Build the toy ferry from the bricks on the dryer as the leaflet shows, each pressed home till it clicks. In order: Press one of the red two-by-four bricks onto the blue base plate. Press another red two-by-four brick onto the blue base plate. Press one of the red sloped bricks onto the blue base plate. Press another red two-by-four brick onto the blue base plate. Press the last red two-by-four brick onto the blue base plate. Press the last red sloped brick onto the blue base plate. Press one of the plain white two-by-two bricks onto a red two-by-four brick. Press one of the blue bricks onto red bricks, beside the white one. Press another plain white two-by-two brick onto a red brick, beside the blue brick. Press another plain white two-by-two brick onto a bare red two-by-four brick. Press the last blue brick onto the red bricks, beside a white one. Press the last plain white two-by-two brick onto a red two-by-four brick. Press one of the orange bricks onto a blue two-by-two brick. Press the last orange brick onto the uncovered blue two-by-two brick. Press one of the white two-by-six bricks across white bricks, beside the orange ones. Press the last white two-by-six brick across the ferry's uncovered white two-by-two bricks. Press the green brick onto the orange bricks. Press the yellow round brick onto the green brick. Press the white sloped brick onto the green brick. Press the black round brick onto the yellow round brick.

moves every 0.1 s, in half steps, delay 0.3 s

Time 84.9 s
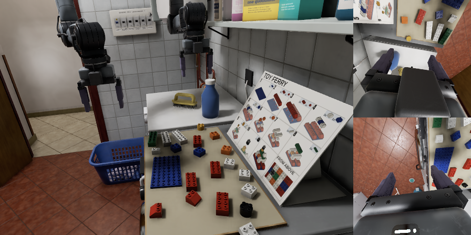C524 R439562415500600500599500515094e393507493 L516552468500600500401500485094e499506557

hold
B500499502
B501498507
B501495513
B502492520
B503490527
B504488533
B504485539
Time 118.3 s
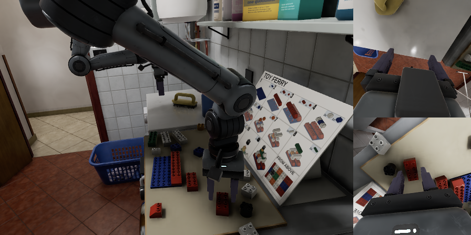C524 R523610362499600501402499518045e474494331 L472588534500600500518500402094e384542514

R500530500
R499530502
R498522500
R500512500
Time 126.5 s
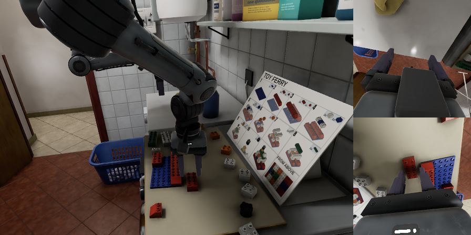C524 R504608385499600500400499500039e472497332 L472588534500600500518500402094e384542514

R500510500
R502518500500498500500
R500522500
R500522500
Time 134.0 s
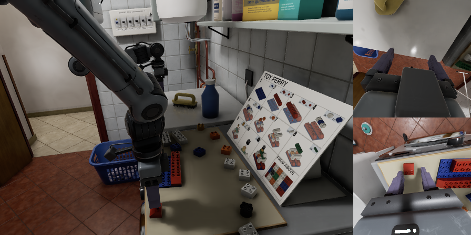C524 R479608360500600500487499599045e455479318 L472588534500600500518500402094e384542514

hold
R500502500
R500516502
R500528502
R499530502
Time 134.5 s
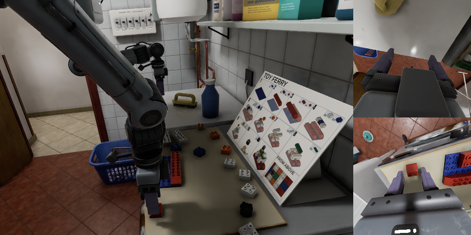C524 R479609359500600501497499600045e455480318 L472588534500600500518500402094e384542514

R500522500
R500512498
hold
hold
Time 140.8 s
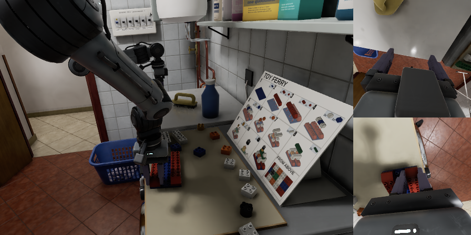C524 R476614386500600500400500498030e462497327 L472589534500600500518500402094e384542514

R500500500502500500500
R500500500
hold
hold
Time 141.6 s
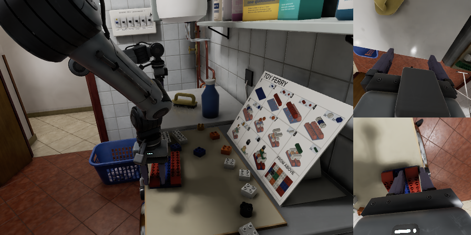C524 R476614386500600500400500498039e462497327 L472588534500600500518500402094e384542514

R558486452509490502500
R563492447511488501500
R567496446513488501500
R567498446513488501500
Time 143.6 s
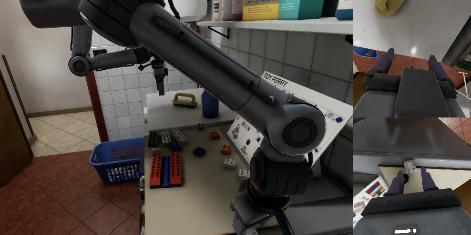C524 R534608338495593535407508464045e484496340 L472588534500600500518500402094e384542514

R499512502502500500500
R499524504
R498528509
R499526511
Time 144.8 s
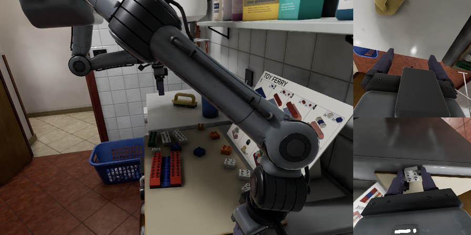C524 R534617340495593536408509463045e488503349 L472588534500600500518500402094e384542514

hold
R500500500
R500500500500500500465
hold
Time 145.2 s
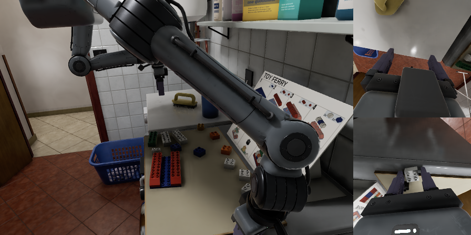C524 R534617340494593536408509462045e488503350 L472588534500600500518500402094e384542514

hold
hold
hold
R500486494
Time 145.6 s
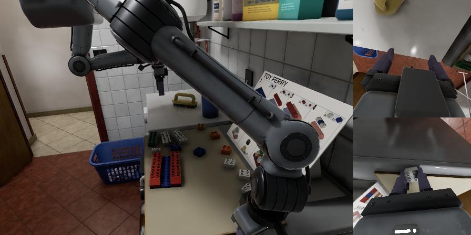C524 R534617340494593536408509462030e488503350 L472588534500600500518500402094e384542514

R499474494
R488470509499504502500
R479468530497506503500
R473470546494506501500
R466474562492508500500
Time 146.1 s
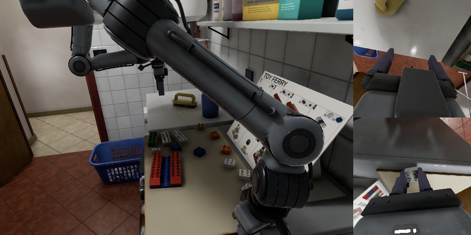C524 R533612340494593535407508463030e485499343 L472588534500600500518500402094e384542514

R458480577490508501500
R454486580490510501500
R454490580492510502500
R454492580492510502500
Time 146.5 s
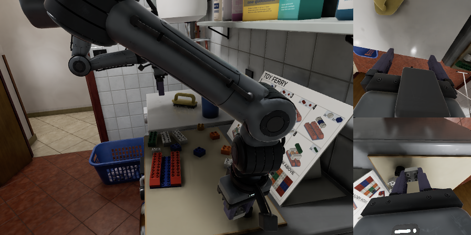C524 R526607353495596529405505468030e472492329 L472588534500600500518500402094e384542514

R454494580490510501500
R454496578490510501500
R455496575490510501500
R455498575490510502500
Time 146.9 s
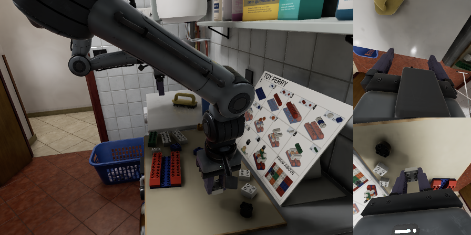C524 R518605368497597523403502475030e469490327 L472588534500600500518500402094e384542514

R454500578490510501500
R454500578490510501500
R454500578490510501500
R455502575490510501500
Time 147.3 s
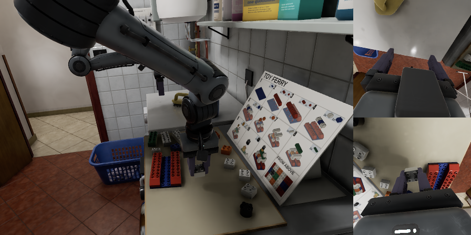C524 R508604385498599515401500483030e468493328 L472588534500600500518500402094e384542514

R457504573489510499500
R460506568489510499500
R465508558490508501500
R475508546492508500500
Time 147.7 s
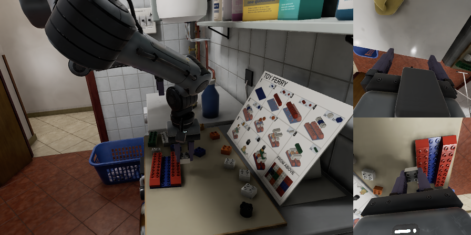C524 R498604402499600508400499491030e471502334 L472588534500600500518500402094e384542514

R485506529
R492504510498502499500
hold
hold
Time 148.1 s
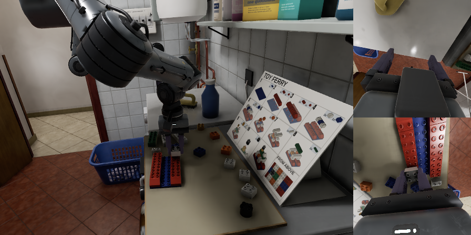C524 R492606414499600501400500497030e475511344 L472588534500600500518500402094e384542514

hold
R502506500
R501514498
R500514498
R500508500
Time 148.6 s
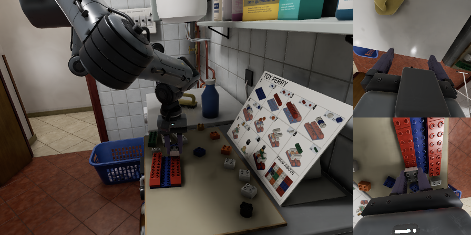C524 R491606415500600500400500497030e475512346 L472588534500600500518500402094e384542514

R500504500
hold
hold
R500512500
R500520500
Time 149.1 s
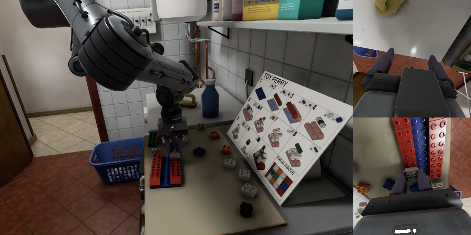C524 R491608414500600500400500497030e475513346 L472588534500600500518500402094e384542514

R500518500
hold
R500510500
R500502500500500500510
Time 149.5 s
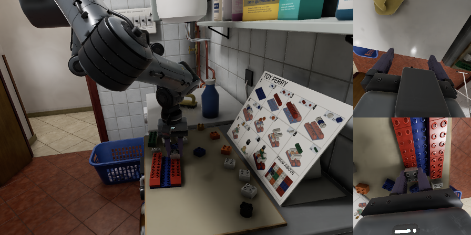C524 R491609414500600500400500497030e475513346 L472588534500600500518500402094e384542514

R500500500500500500509
hold
hold
hold
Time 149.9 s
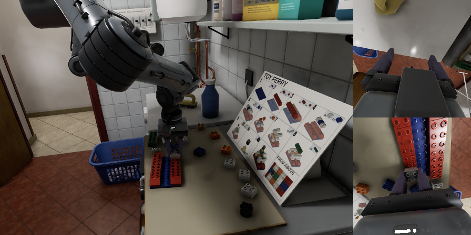C524 R491609414500600500400500497030e475513346 L472589534500600500518500402094e384542514

hold
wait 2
R500474502
R500452506500498500506
R502462531500484500500
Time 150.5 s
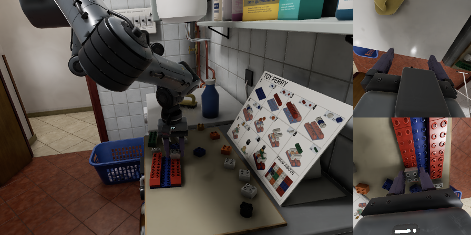C524 R491609414500600500400500497039e475513346 L472588534500600500518500402094e384542514

R498490558500466500500
R500514579500450500500
R499526577500444500500
R500530558500450500500
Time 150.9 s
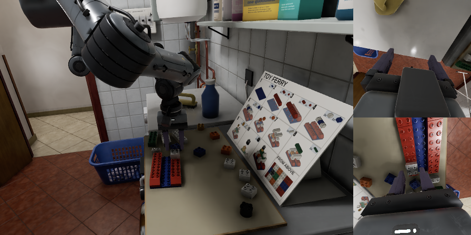C524 R491602417500600500400500492045e477513347 L472588533500600500518500402094e384542514

R499530537500462500500
R500518516500480500500
R499506504
hold
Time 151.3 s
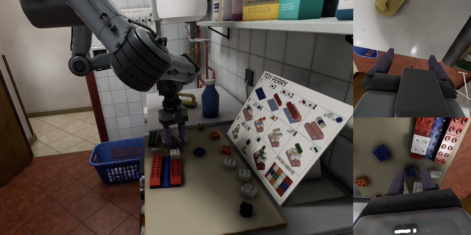C524 R492607432500600500410500456045e483519361 L472588534500600500518500402094e384542514

R500500500500500500500
R500502500
R500516500
R500528500
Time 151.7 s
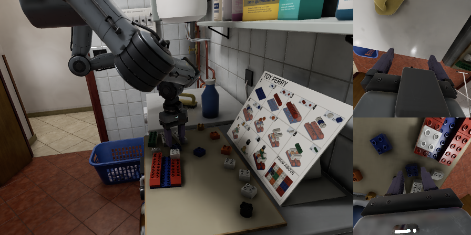C524 R491609435500600500415500448045e483520363 L472588534500600500518500402094e384542514

R498530500
R500522500
R500512498
hold
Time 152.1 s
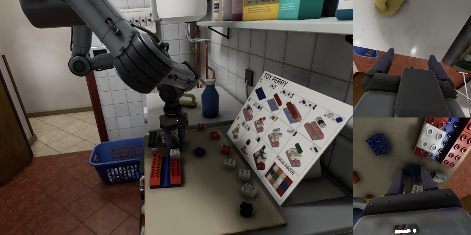C524 R492613435499600500415500448045e483521364 L472588534500600500518500402094e384542514

hold
R500500500500500500460
R500500500500500500460
R500500500500500500460
R500500500500500500460
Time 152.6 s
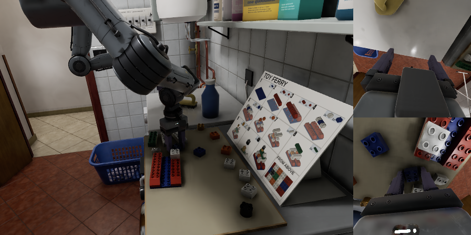C524 R491616435500600500415500447045e482521364 L472588534500600500518500402094e384542514

hold
hold
hold
hold
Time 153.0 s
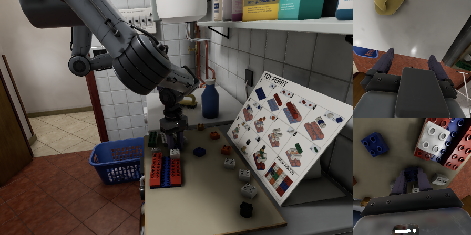C524 R491616435499600500415500447030e482521364 L472588534500600500518500402094e384542514

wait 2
R501480498
R500458494500502500500
R502444477500512500500
R502440458500524500500e512460458
R502450434500534500500e509446438
R503464417500540500500e489448424
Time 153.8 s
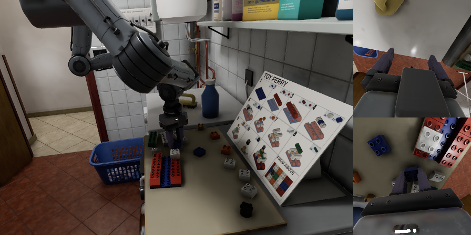C524 R491610433500600500414500449030e483520363 L472588534500600500518500402094e384542514

R500482413500542502500
R498496420500540502500
R501510438500534500500
R502518458500526500500
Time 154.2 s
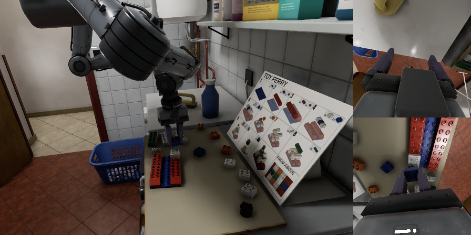C524 R492600418500600501404500474030e482510350 L472588534500600500518500402094e384542514

R501514479500516500500
hold
hold
hold
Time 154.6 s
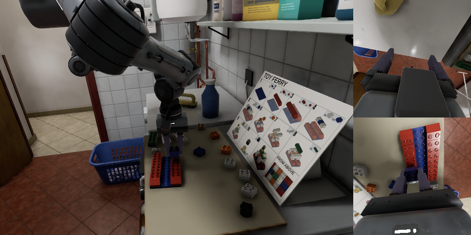C524 R491602406500600501400500498030e475505338 L472588534500600500518500402094e384542514

R502510500
R502520501
R499522502
R499518504
R499514502
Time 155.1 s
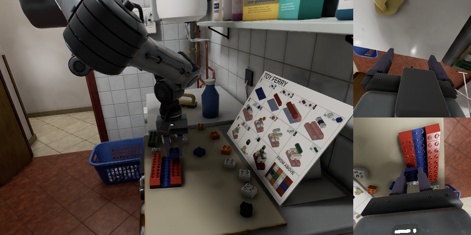C524 R492603406500600501400500498030e475505338 L472588534500600500518500402094e384542514

R500510502
R500510500
R500508500
R500504500
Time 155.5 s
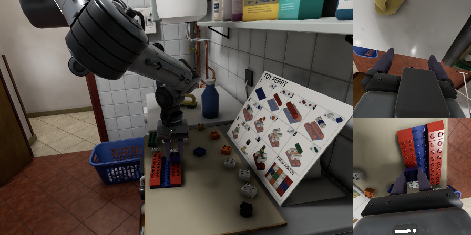C524 R492607406500600501400500498030e474507340 L472588534500600500518500402094e384542514

hold
hold
R500512500
R500520500
R500518500
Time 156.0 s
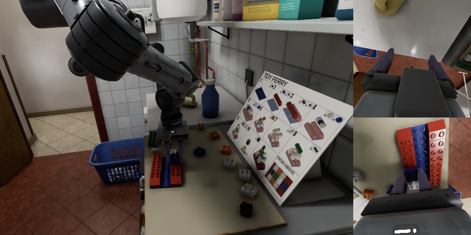C524 R492608406500600501400500498030e474507340 L472588534500600500518500402094e384542514

R500518500
R500510500
R500502500500502500510
R500500500500502500509
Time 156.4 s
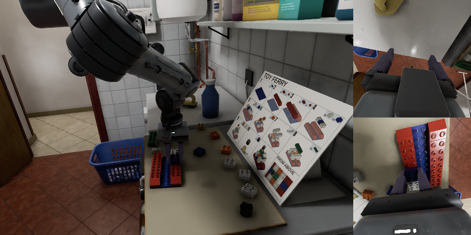C524 R492609406500600501400500498030e474508340 L472589534500600500518500402094e384542514

R500498500500500500500
hold
hold
hold
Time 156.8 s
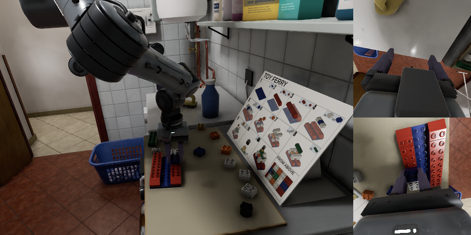C524 R492609406499600500400499498039e474508340 L472588534500600500518500402094e384542514

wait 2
R500474500
R506452500500502500506
R537458499500508500500
R565476498500514500500
